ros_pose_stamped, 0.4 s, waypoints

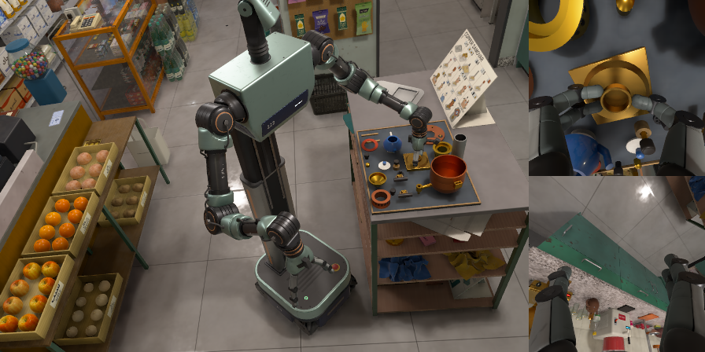R 521 -350 1143, 29 0 -96, 0 100 0, 126, tips 0 -75 146, 12 74 147, -12 74 147. L 355 490 891, 0 0 -100, 39 -92 0, 35, tips 0 27 129, 12 -24 130, -12 -25 130. Base. Camera 1030 -738 2268, -60 39 -70, 68 71 -19
right_pose: {position: {x: 0.5207, y: -0.3503, z: 1.1426}, orientation: {x: 0.000, y: 0.989, z: 0.001, w: 0.148}}
right_gripper: {position: 0.1261}
right_thumb: {thumb_x: 0.0000, thumb_y: -0.0749, thumb_z: 0.1456}
right_index: {index_x: 0.0115, index_y: 0.0737, index_z: 0.1467}
right_middle: {middle_x: -0.0115, middle_y: 0.0737, middle_z: 0.1467}
left_pose: {position: {x: 0.3553, y: 0.4904, z: 0.8906}, orientation: {x: -0.980, y: -0.201, z: -0.001, w: 0.001}}
left_gripper: {position: 0.0346}
left_thumb: {thumb_x: 0.0000, thumb_y: 0.0270, thumb_z: 0.1287}
left_index: {index_x: 0.0115, index_y: -0.0244, index_z: 0.1299}
left_middle: {middle_x: -0.0115, middle_y: -0.0250, middle_z: 0.1298}
base: {forward: 0.0000, left: 0.0000, turn_left: 0.000}

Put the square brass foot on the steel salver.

right_pose: {position: {x: 0.5211, y: -0.3501, z: 1.1425}, orientation: {x: 0.000, y: 0.989, z: 0.000, w: 0.148}}
right_index: {index_x: 0.0115, index_y: 0.0736, index_z: 0.1468}
right_middle: {middle_x: -0.0115, middle_y: 0.0736, middle_z: 0.1468}
left_pose: {position: {x: 0.3542, y: 0.4898, z: 0.8886}, orientation: {x: -0.979, y: -0.202, z: 0.000, w: 0.000}}
left_gripper: {position: 0.0171}
left_thumb: {thumb_x: 0.0000, thumb_y: 0.0122, thumb_z: 0.1230}
left_index: {index_x: 0.0115, index_y: -0.0119, index_z: 0.1252}
left_middle: {middle_x: -0.0115, middle_y: -0.0124, middle_z: 0.1261}
base: {forward: 0.0001, left: -0.0001, turn_left: 0.000}
